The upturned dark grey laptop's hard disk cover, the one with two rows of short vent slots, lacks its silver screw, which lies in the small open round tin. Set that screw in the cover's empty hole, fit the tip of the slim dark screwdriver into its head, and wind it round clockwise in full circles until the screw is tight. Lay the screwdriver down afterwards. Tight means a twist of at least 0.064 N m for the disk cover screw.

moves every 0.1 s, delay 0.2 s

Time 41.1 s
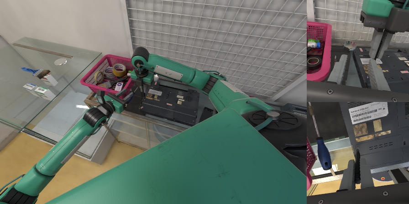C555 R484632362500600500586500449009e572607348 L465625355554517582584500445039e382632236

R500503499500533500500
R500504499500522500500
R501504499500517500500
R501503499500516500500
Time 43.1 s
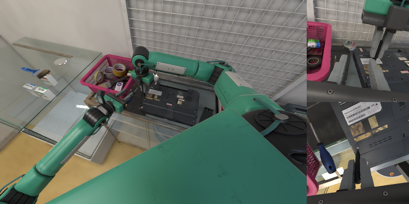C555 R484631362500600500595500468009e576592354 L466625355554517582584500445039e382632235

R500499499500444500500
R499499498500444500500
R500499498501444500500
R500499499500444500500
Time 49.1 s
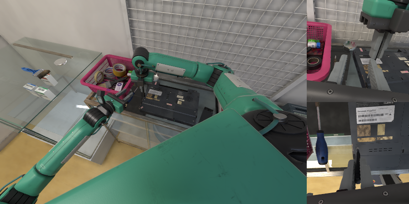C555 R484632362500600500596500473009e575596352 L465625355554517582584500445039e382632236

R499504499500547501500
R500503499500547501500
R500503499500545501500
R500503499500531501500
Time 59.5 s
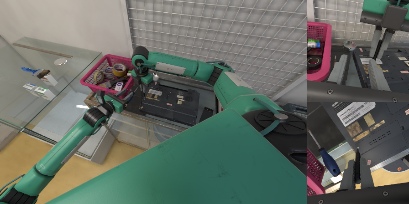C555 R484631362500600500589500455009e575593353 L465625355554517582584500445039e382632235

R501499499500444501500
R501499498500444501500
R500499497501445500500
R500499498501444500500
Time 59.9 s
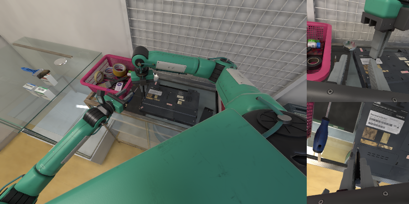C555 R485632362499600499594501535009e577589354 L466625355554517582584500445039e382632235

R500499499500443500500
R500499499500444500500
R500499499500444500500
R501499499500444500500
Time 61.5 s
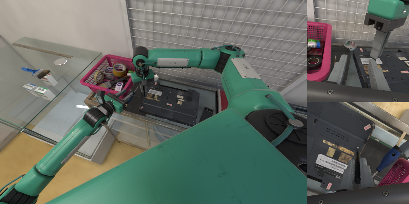C555 R485632362499600500415499448009e579576357 L465626355554517582584500445039e382632235

R499499500500448499500
R499500499500467499500
R500502499500488500500
hold
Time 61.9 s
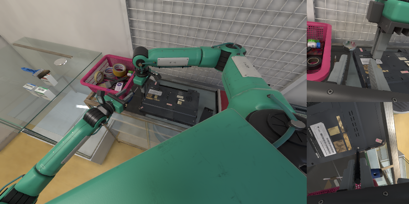C555 R485632362500600500468500405009e578574358 L465626355554517582584500445039e382632235

hold
hold
hold
R500501498
R500503498
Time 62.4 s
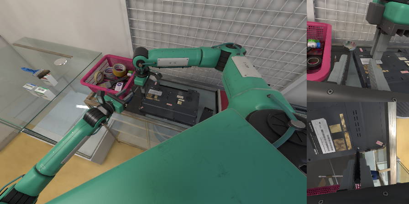C555 R485633362499600500470500405009e578574358 L465625355554517582584500445039e382632235

R500504498500510500500
R499504498500529500500
R499504498500542500500
R499504499499547500500
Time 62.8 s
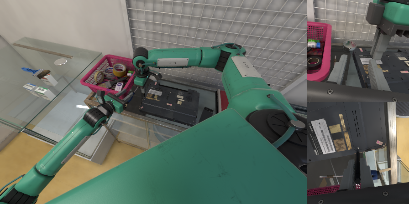C555 R485633362500600500459500409009e578575358 L465626355554517582584500445039e382632236

R500504499499548501500
R500503498500547501500
R500503497500547501500
R500503497500547501500
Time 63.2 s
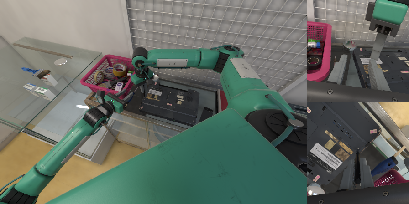C555 R485633362500600500411500455009e578578358 L465626355554517582584500445039e382632236

R500503497500547501500
R500502498499548501500
R500503498499548501500
R500503499499547500500
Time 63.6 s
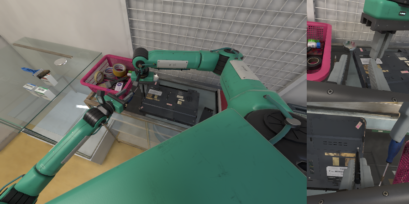C555 R485633362500600501401500514009e578580357 L465626355554517582584500445039e382632236

R500503499499547500500
R499502498500548500500
R499503499500548500500
R500503499500547501500
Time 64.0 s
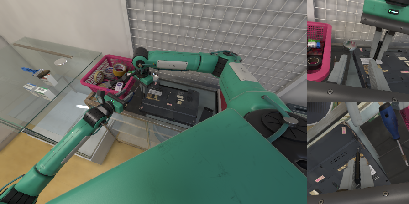C555 R485633362500600500440500580009e578583356 L465625355554517582584500445039e382632236

R500503499500547501500
R499503499500548500500
R499503498500548500500
R500503498500547501500
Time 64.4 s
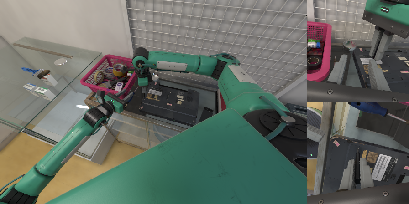C555 R484633362500600500505500600009e577587356 L465625355554517582584500445039e382632236

R500503498500547501500
R499502498500548500500
R499503498500548500500
R499503498500547500500
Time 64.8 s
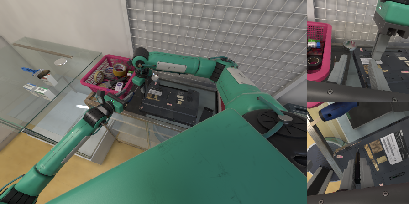C555 R484633362500600500568500573009e576590354 L465625355554517582584500445039e382632236

R500503498500547501500
R500503499499547501500
R500503499499548501500
R500503499499547500500
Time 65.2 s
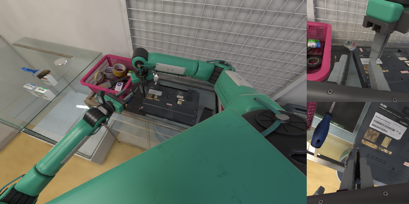C555 R484633362500600501599500513009e576594353 L465625355554517582584500445039e382632236

R500503498500547500500
R500504498500548500500
R499503498500548500500
R500503499499547501500
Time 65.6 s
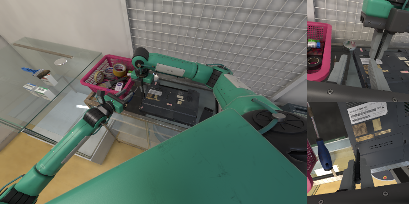C555 R484633362500600501584500446009e575598351 L465626355554517582584500445039e382632236

R500504499499547501500
R501504499499546501500
R500503498500530500500
R500503498500512500500
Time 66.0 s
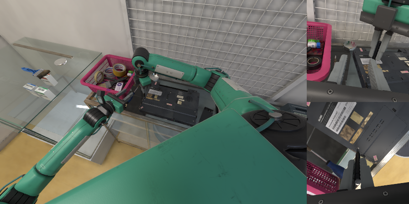C555 R484633362500600500530500405009e573603349 L465625355554517582584500445039e382632236

hold
hold
R500498499
R500496499499496500500
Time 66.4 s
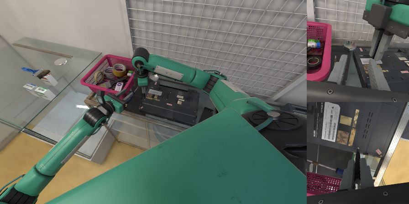C555 R484633362500600501512501401009e573604349 L465626355554517582584500445039e382632236

R500496498500477500500e503486507
R500498498500456500500e507475511
R500498499500446500500e508467513
R500499499500444500500
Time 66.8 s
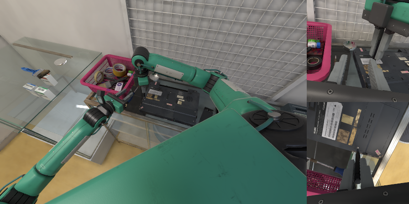C555 R484632362500600500535500406009e575598351 L466625355554517582584500445039e382632235

R499499499500444500500e504483506
R500499499500444500500
R500498498501444500500
R500499498500444500500
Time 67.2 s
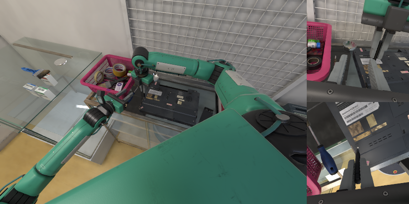C555 R484632362500600500593500462009e576590354 L465626355554517582584500445039e382632235

R500499499500445500500
R500499499500444500500
R500499498500444500500
R500499498500444500500
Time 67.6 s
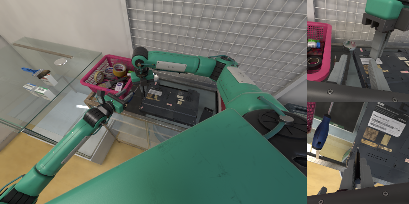C555 R484632362500600500591500542009e577586355 L466626355554517582584500445039e382632235

R500499499500444500500
R501498500500444501500
R501499499500444500500
R501499498500444500500
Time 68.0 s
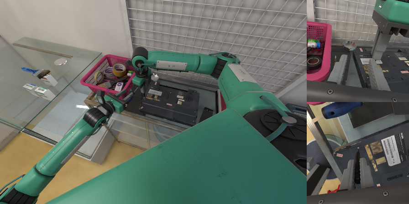C555 R484632362500600500529500596009e578583356 L465626355554517582584500445039e382632235

R500499498500444500500
R500499499500444500500
R500499498501444500500
R500499498501445500500
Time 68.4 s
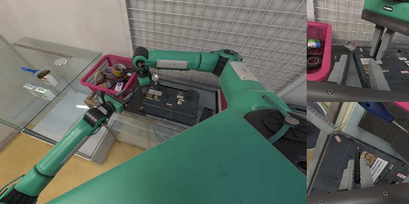C555 R485632362500600500448500586009e578580357 L465626355554517582584500445039e382632235

R500499499500445500500
R501499499500444500500e499491502
R500499500500444500500
R500499499500444500500
